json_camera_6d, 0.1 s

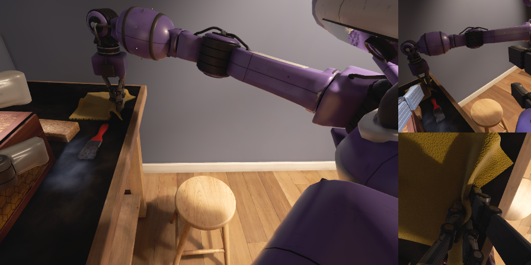R -287 -107 707, -9 81 58, 99 -1 15, 7. L -191 -32 181, 43 -39 81, 89 31 -32, 128. Camera 1251, 9 -81 -58
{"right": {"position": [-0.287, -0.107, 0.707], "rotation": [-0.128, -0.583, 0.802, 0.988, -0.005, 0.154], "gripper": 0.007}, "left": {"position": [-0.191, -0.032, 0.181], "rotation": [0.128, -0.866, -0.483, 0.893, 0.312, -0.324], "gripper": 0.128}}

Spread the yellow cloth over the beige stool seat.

{"right": {"position": [-0.287, -0.104, 0.709], "rotation": [-0.129, -0.584, 0.801, 0.988, -0.005, 0.155], "gripper": 0.008}, "left": {"position": [-0.191, -0.032, 0.182], "rotation": [0.127, -0.867, -0.483, 0.893, 0.312, -0.324], "gripper": 0.128}}
